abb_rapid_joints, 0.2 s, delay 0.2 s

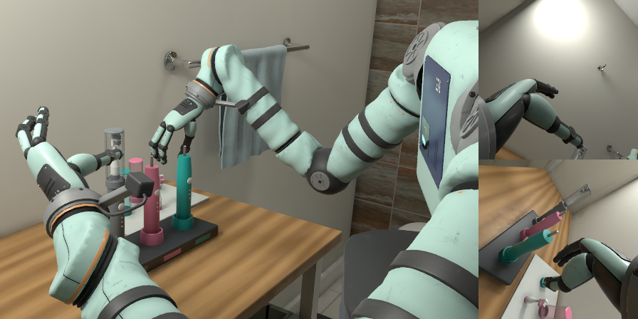R joints 31 23 20 103 92 -127 -5, 508 -314 146, 19 -9 -98, 58 81 4, 32, tips 13 17 104, 17 61 105, 4 63 105. L joints 32 46 -34 104 23 21 97, 508 91 292, 4 -98 17, -89 -11 -43, 81, tips 13 10 103, 18 -89 104, 3 -89 105. Torso joints 291. Camera 212 715 482, 15 -94 -30, -98 -17 5
T_ROB_R: MoveAbsJ [31.1,22.8,19.8,102.9,91.7,-127.4,-5.3], vmax, fine, tool0;
T_ROB_R: g_MoveTo 32.2;
T_ROB_R: Set_thumb [12.7,17.2,104.4];
T_ROB_R: Set_index [17.4,61.4,105.3];
T_ROB_R: Set_middle [3.6,62.6,105.1];
T_ROB_L: MoveAbsJ [31.9,46.3,-34.1,104.1,22.9,20.6,97.3], vmax, fine, tool0;
T_ROB_L: g_MoveTo 80.6;
T_ROB_L: Set_thumb [12.7,10.2,103.3];
T_ROB_L: Set_index [17.8,-89.0,104.3];
T_ROB_L: Set_middle [3.4,-89.4,105.3];
Set_torso [291.2];

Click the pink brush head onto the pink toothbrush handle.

T_ROB_R: MoveAbsJ [37.2,27.8,22.2,81.5,104.1,-130.1,-25.2], vmax, fine, tool0;
T_ROB_R: g_MoveTo 32.4;
T_ROB_R: Set_thumb [12.7,16.1,104.3];
T_ROB_R: Set_index [18.0,62.1,105.2];
T_ROB_R: Set_middle [3.6,61.5,105.0];
